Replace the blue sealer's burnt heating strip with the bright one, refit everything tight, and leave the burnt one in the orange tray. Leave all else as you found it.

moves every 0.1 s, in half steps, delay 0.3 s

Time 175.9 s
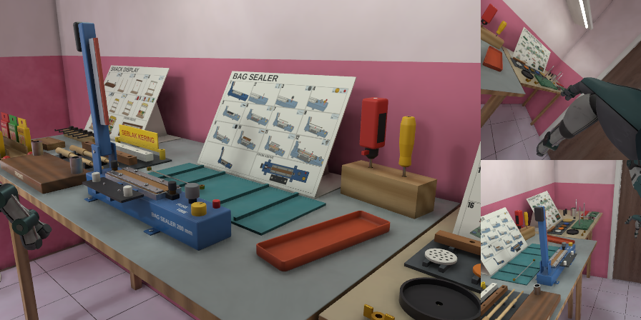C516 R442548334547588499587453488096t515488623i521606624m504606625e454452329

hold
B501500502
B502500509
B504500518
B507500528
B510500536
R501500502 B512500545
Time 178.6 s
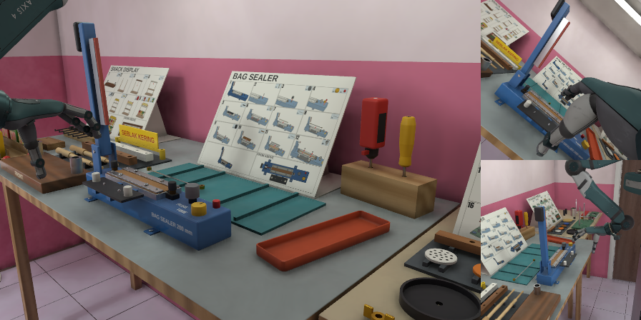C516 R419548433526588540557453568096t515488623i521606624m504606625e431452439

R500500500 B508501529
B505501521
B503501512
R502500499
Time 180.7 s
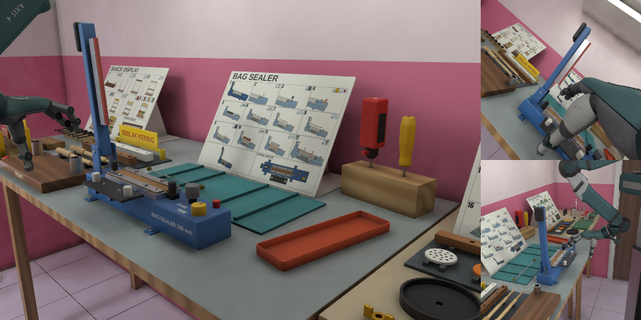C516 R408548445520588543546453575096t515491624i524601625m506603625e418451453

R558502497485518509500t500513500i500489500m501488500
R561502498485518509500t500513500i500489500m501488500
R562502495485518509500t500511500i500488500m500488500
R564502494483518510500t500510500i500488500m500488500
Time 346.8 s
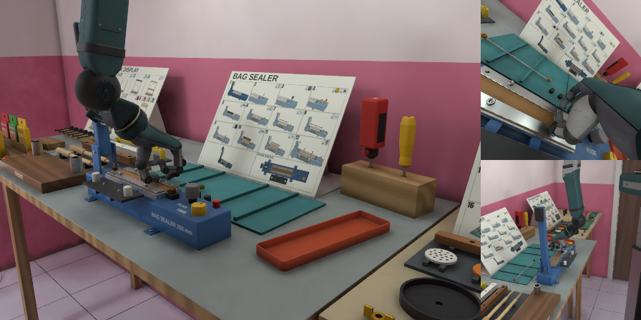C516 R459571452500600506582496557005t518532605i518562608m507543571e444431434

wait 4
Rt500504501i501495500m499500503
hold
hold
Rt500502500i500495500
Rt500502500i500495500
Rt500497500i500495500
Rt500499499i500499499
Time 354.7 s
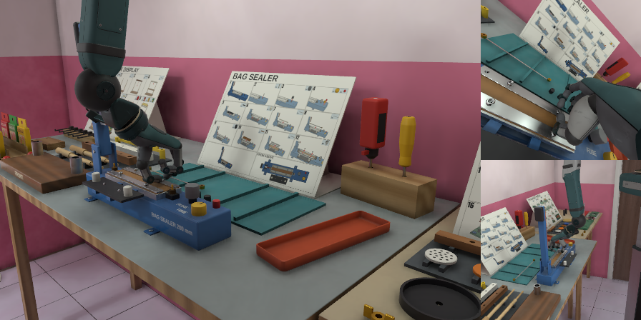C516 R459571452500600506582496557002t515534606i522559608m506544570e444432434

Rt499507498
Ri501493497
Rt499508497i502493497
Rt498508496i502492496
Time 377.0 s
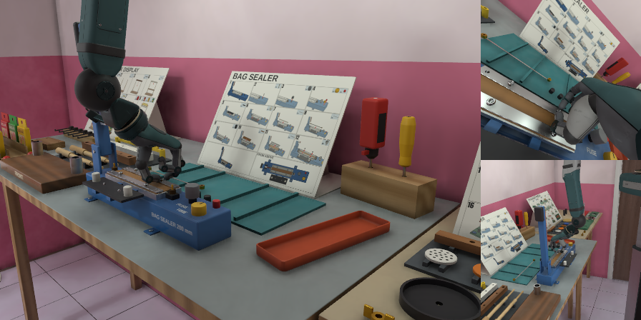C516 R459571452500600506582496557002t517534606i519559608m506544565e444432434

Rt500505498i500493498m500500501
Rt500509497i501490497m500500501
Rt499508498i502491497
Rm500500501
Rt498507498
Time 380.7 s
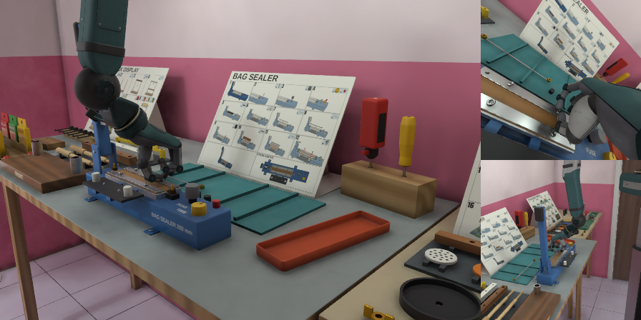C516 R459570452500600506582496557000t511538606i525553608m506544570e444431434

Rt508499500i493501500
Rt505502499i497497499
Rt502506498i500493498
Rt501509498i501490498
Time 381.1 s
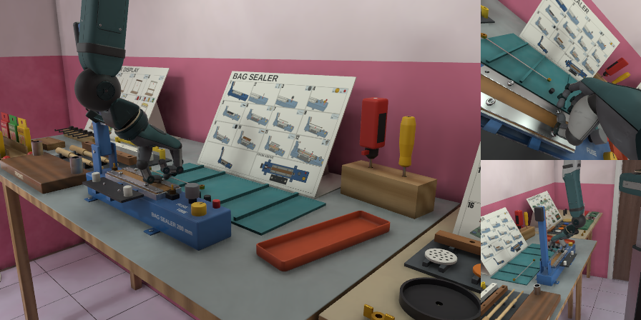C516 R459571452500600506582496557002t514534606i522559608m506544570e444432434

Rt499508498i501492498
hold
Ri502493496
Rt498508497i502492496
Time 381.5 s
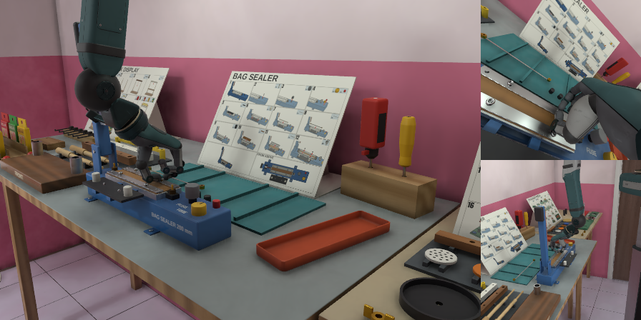C516 R459571452500600506582496557000t518536606i519555608m506544570e444431434

hold
Rt498509497i501492496
Ri501492496
hold
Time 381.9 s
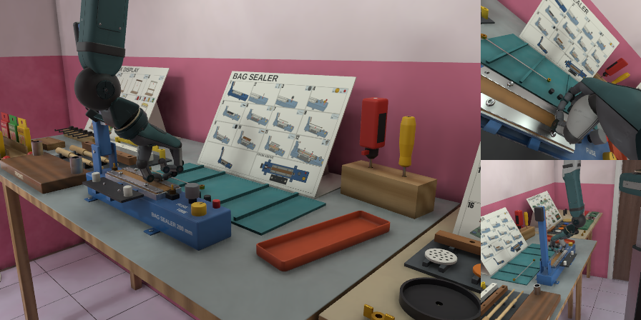C516 R459570452500600507582496557000t517537606i520555608m506544570e444431434

Rt500509497i500491496
Rt497501499i502498499
Rt495499499i503501499
Rt495498499i503503499
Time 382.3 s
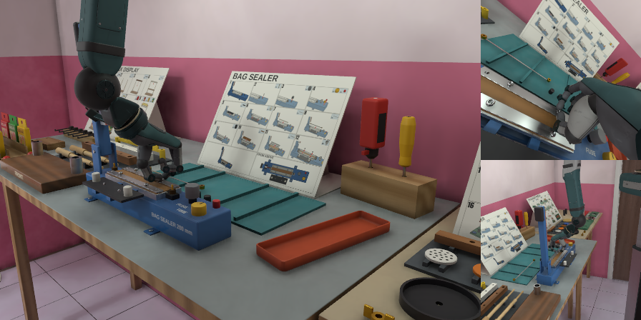C516 R459570452500600507582496557000t514537607i523554609m506544570e444431434

Rt498497500i501504500
Rt504497500i497505500
Rt508497500i493504500
Rt509498500i492503500
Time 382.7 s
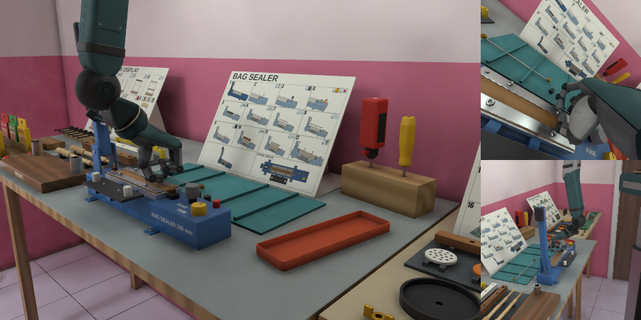C516 R459571452500600506582496557000t509537606i527555607m506544570e444432434

Rt506500500i495499500
Rt503504499i498494499
Rt501508498i501491498
Rt499509498i501490497
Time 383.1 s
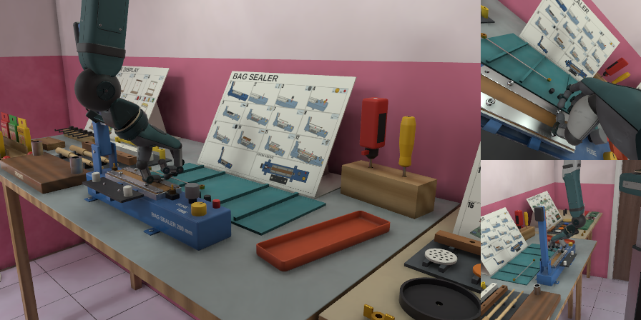C516 R459571452500600506582496557003t516534606i521559608m506544570e444432434

hold
hold
Rt499508496i502492496
Rt498508496
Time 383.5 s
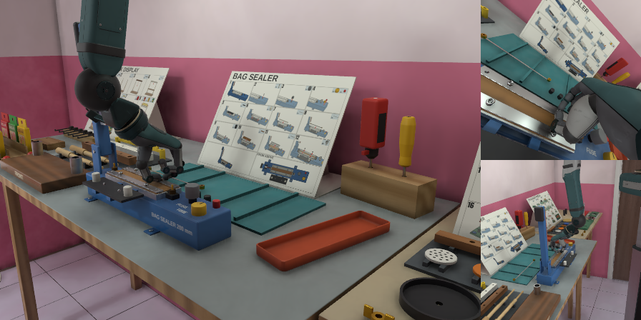C516 R459571452500600506582496557000t518536606i519555608m506544570e444431434

hold
Rt498509496i502492496
hold
Rt499509497i501491496
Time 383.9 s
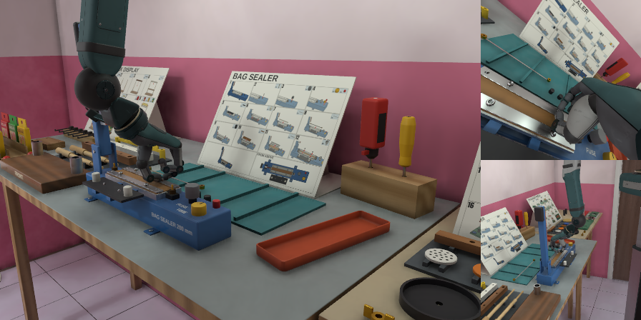C516 R459570452500600506582496557000t517536607i520555609m506544570e444431434

Rt497502500i502498500
Rt496500500i502500500
Rt496498499i503503499
Ri502504499
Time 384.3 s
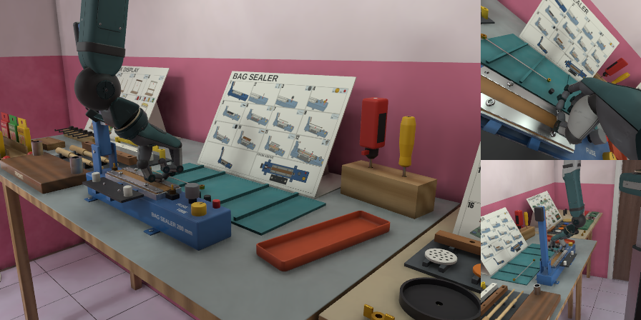C516 R459570452500600507582496557000t513537606i524553609m506544570e444431434

Rt502497500i499504500
Rt507497500i494504500
Rt509497500i492503500
Rt507499500i493501500
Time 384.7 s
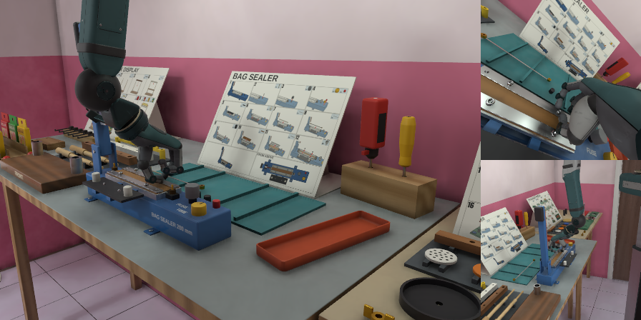C516 R459571452500600506582496557000t508536606i527556608m506544570e444432434

Rt504502499i497496499
Rt502507498i500492498
Rt501509497i502490497
Rt499508498
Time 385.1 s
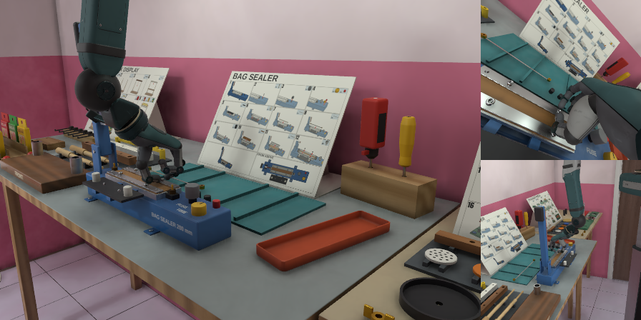C516 R459571452500600506582496557003t517533606i519559608m506544570e444432434

Ri501492497
Rt498508497
Ri502492496
hold
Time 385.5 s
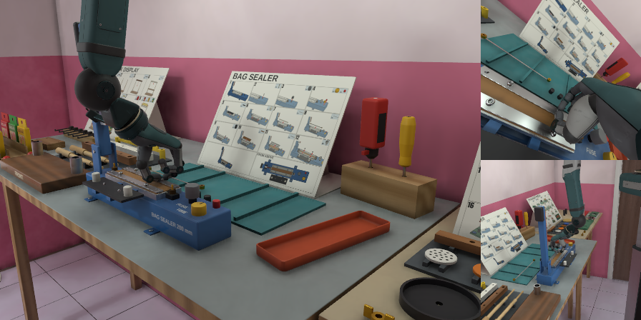C516 R459571452500600506582496557000t518536606i519555608m506544570e444431434

Rt498509496
Ri500492496
Rt499509497i499492496
Rt500509497
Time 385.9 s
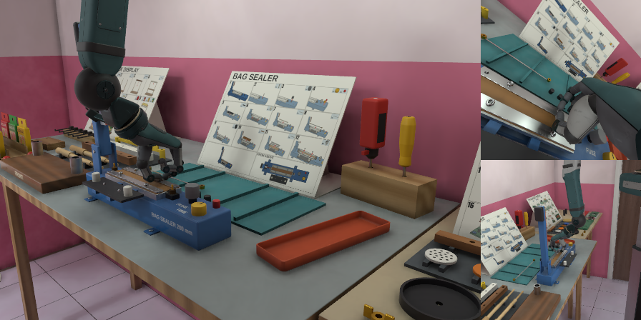C516 R459570452500600507582496557000t516537606i521555609m506544570e444431434

Rt497501499i503499499
Rt495499499i505501499
Rt495498499
Rt499497500i500504500
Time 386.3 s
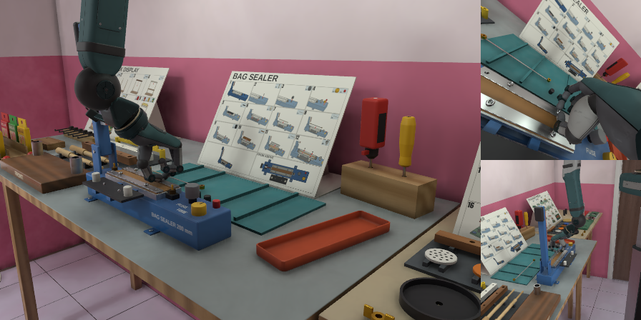C516 R459570452500600507582496557000t513537607i522554609m506544570e444431434

Rt505497500i496504500
Rt509497500i493504500
Rt509498500i493503500
Rt505501500i496499500
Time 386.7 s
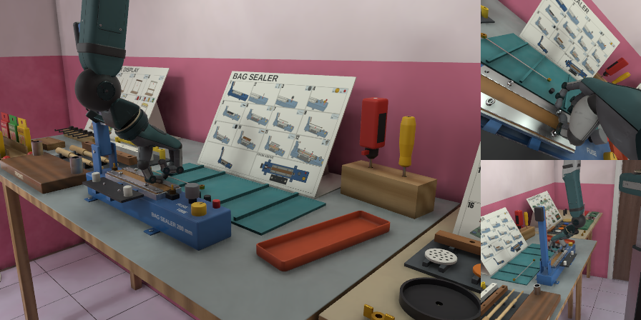C516 R459571452500600506582496557000t509536606i527555608m506544570e444432434

Rt502505499i499494499
Rt501509497i501490497
Rt499508498i501490497
hold
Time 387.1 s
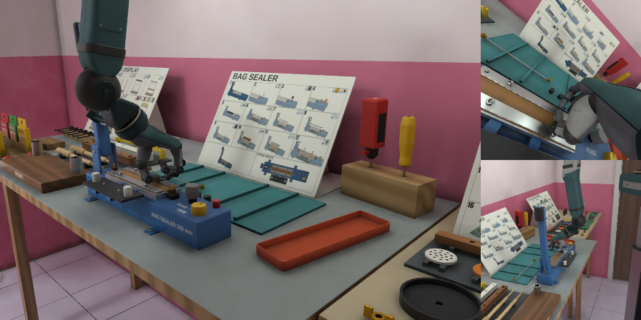C516 R459571452500600506582496557002t518534606i519559608m506544570e444432434

Rt498508497
Ri502493496
Ri502492496
Rt498509496i502492496
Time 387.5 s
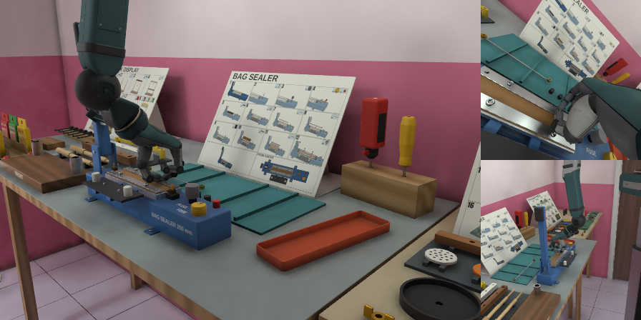C516 R459571452500600506582496557000t518536606i519555608m506544570e444431434

hold
Ri501492496
Rt500509497
Rt497502500i503498499
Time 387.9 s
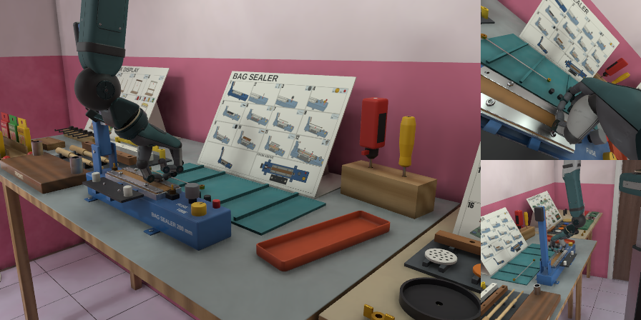C516 R459570452500600506582496557000t516537607i520555609m506544570e444431434

Rt495500499i504500499
Rt494498499i504502499
Rt498497500i502503500
Rt503497500i498504500
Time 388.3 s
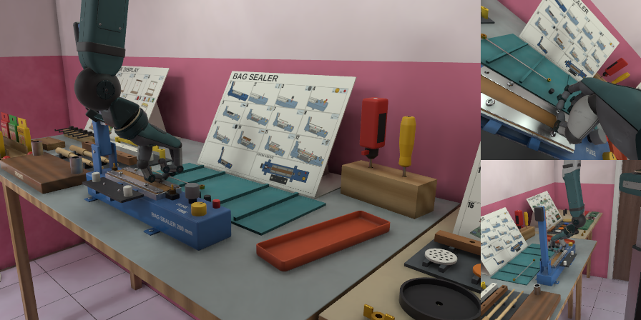C516 R459570452500600507582496557000t512538607i524554609m506544570e444431434

Rt508497500i494504500
Rt509498500i492503500
Rt506499500i494500500
Rt503503499i498496499
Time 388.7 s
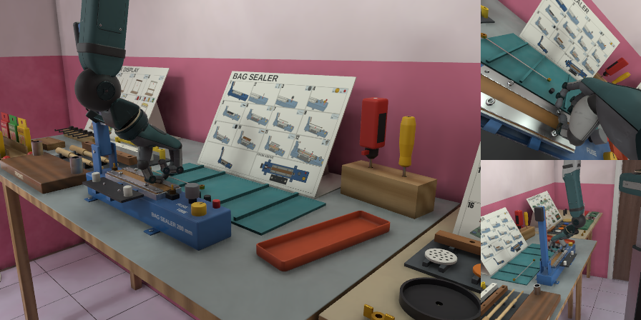C516 R459571452500600506582496557000t510535606i526556608m506544570e444432434

Rt501507498i500491498
Rt501509497i502490497
Rt499507498i501492497
Rt499508497
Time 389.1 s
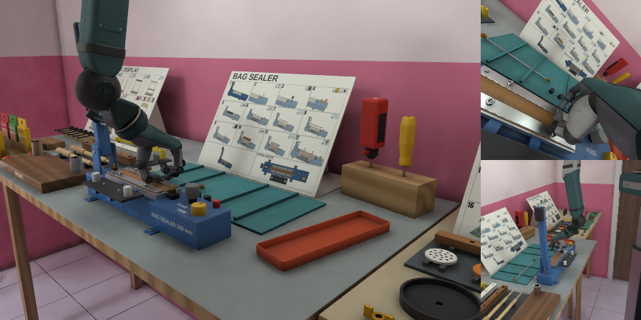C516 R459571452500600506582496557001t518535606i519557608m506544570e444432434

Ri501493496
Rt498508496
Rt498509496i502492496
Ri502492496
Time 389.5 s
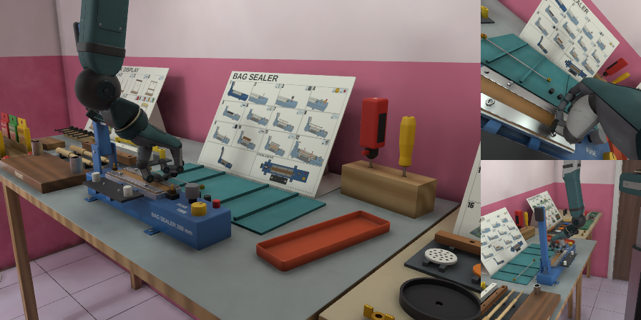C516 R459570452500600506582496557000t517536606i519555608m506544570e444431434

hold
Rt500509497i501491496
hold
Rt496501500i502499499
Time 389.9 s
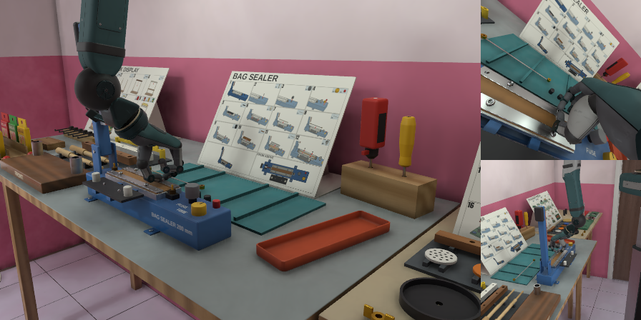C516 R459570452500600506582496557000t514537606i521555609m506544570e444431434

Rt495498499i503502499
Ri502503499
Rt501497500i500505500
Rt506497500i495505500
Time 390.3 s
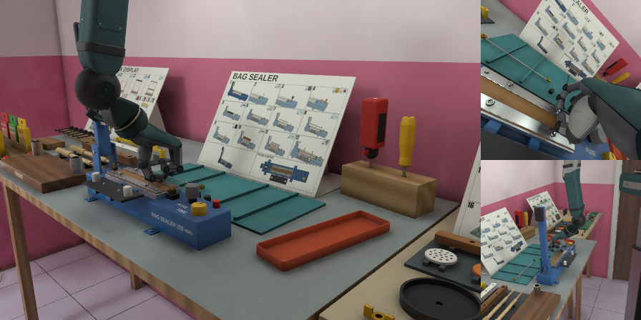C516 R459570452500600506582496557000t511538606i525553608m506544570e444431434

Rt509497500i492504500
Rt508498500i493501500
Rt505501499i497497499
Rt502506498i500492498
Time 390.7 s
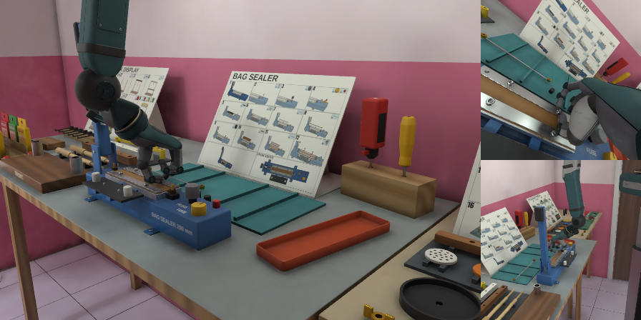C516 R459571452500600506582496557001t511535606i525558608m506544570e444432434

Rt500509498i501490498
Rt499508498i501491497
hold
Rt499508497
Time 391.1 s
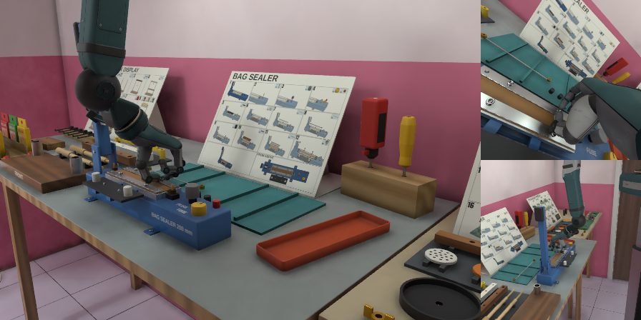C516 R459571452500600506582496557000t519535605i519557607m506544570e444432434

Rt498508497i502492496
hold
Rt498509496
Ri502492496
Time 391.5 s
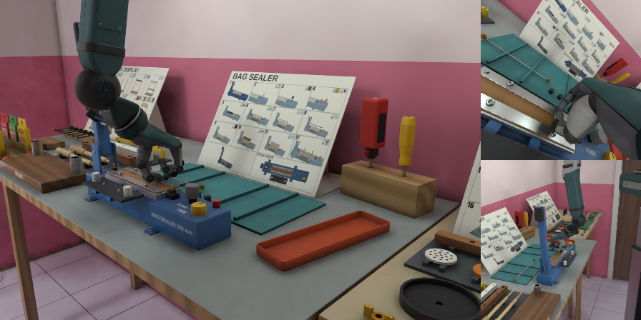C516 R459570452500600506582496557000t517536606i519555608m506544570e444431434

Rt499509497
Rt500510497i501491496
Rt497502500i502498500
Rt496499500i503501500
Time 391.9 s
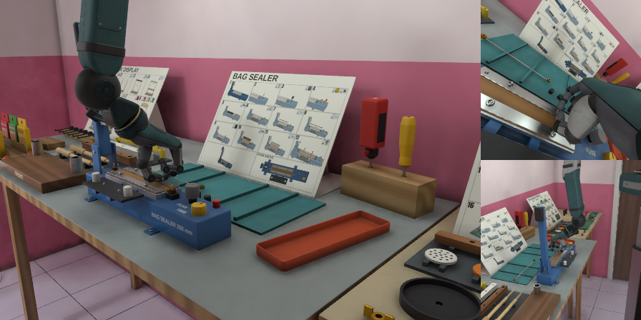C516 R459570452500600507582496557000t514537606i522555608m506544570e444431434

Rt496497500i502503500
Rt499497500i500504500
Rt504497500i497505500
Rt508497500i493504500
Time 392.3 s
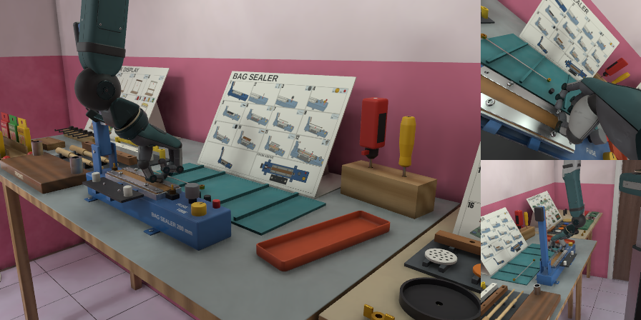C516 R459571452500600506582496557000t510538606i526553608m506544570e444431434

Rt508498500i492503500
Rt506500499i495499499
Rt503504498i498494498
Rt501508497i501491497
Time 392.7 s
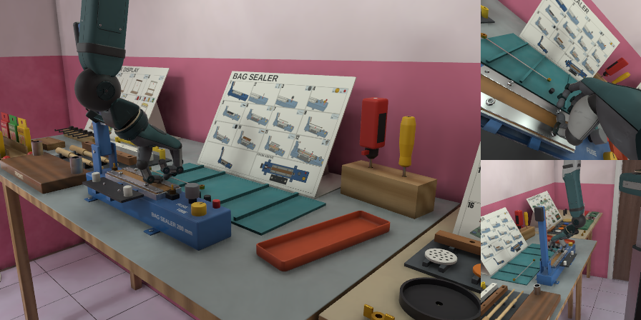C516 R459571452500600506582496557002t514534606i522559608m506544570e444432434

Rt499508498i501490497
hold
Rt499507498
Rt499508497i502493496
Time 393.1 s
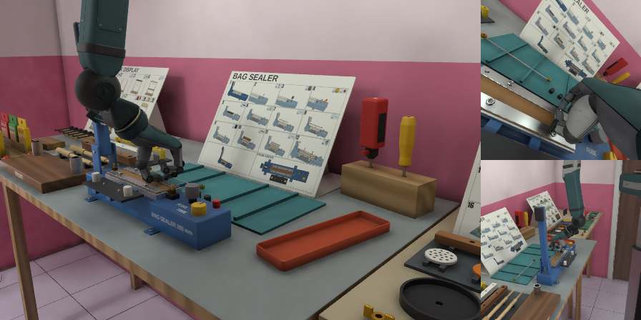C516 R459571452500600506582496557000t518536605i519555607m506544570e444432434

hold
Rt498509496i502492496
Ri502492496
Rt499509497
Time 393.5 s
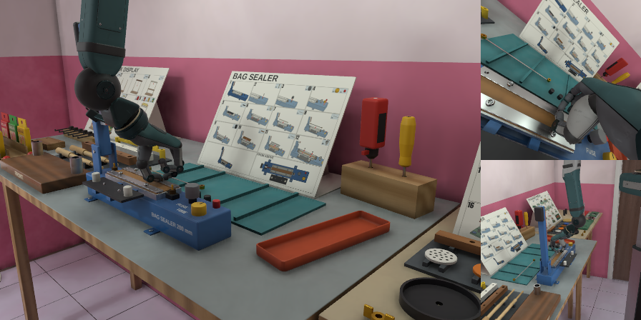C516 R459570452500600507582496557000t516536606i520555608m506544570e444431434

Ri501491496
Rt498502500i501498499
Rt497499500i502501500
Rt496496500i503504500
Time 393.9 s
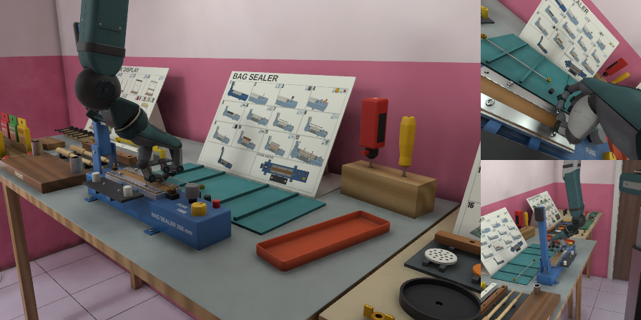C516 R459570452500600507582496557000t512538606i524553608m506544570e444431434

Rt498497500i502504500
Rt502497500i499504500
Rt507497500i494504500
Rt509497500i492503500
